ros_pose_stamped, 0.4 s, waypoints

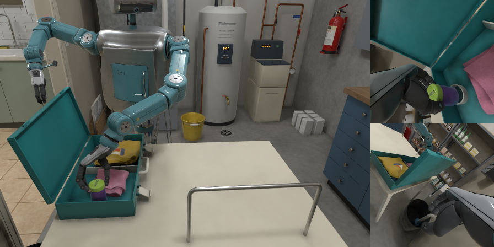R 334 -360 1043, 0 0 -100, 82 57 1, 34, tips 15 23 124, 21 71 125, 4 71 126. L 679 136 916, 28 20 -94, -58 82 0, 44, tips 15 -16 125, 21 -75 125, 4 -75 125. Base. Camera 1232 596 1477, -86 -23 -45, -27 96 1
right_pose: {position: {x: 0.3338, y: -0.3596, z: 1.0432}, orientation: {x: 0.463, y: 0.886, z: 0.003, w: 0.000}}
right_gripper: {position: 0.0337}
right_thumb: {thumb_x: 0.0151, thumb_y: 0.0226, thumb_z: 0.1240}
right_index: {index_x: 0.0208, index_y: 0.0711, index_z: 0.1253}
right_middle: {middle_x: 0.0039, middle_y: 0.0713, middle_z: 0.1255}
left_pose: {position: {x: 0.6787, y: 0.1358, z: 0.9165}, orientation: {x: -0.298, y: 0.938, z: 0.052, w: 0.167}}
left_gripper: {position: 0.0440}
left_thumb: {thumb_x: 0.0153, thumb_y: -0.0161, thumb_z: 0.1246}
left_index: {index_x: 0.0210, index_y: -0.0748, index_z: 0.1255}
left_middle: {middle_x: 0.0043, middle_y: -0.0753, middle_z: 0.1252}
base: {forward: 0.0000, left: 0.0000, turn_left: 0.000}

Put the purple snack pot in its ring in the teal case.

right_pose: {position: {x: 0.3337, y: -0.3596, z: 1.0431}, orientation: {x: 0.463, y: 0.886, z: 0.003, w: 0.000}}
right_gripper: {position: 0.0339}
right_thumb: {thumb_x: 0.0153, thumb_y: 0.0225, thumb_z: 0.1245}
right_index: {index_x: 0.0208, index_y: 0.0712, index_z: 0.1253}
right_middle: {middle_x: 0.0040, middle_y: 0.0714, middle_z: 0.1255}
left_pose: {position: {x: 0.6751, y: 0.1306, z: 0.9063}, orientation: {x: -0.298, y: 0.938, z: 0.052, w: 0.167}}
left_gripper: {position: 0.0290}
left_thumb: {thumb_x: 0.0164, thumb_y: -0.0356, thumb_z: 0.1214}
left_index: {index_x: 0.0203, index_y: -0.0624, index_z: 0.1232}
left_middle: {middle_x: 0.0043, middle_y: -0.0684, middle_z: 0.1237}
base: {forward: -0.0007, left: 0.0004, turn_left: 0.001}
